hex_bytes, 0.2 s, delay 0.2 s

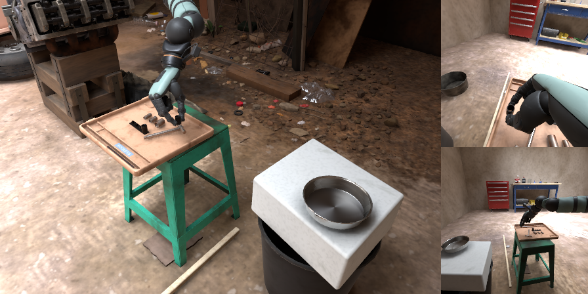R -119 511 817, 34 89 -29, -77 9 -63, 4, tips 15 31 124, 21 57 125, 5 44 67, -12 42 59, -27 39 53. Base. Camera 996, 0 59 80, 100 0 0

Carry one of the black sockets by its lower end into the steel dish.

9E374E919880810797FFF800800800800800800800800800800800800800800800800800800
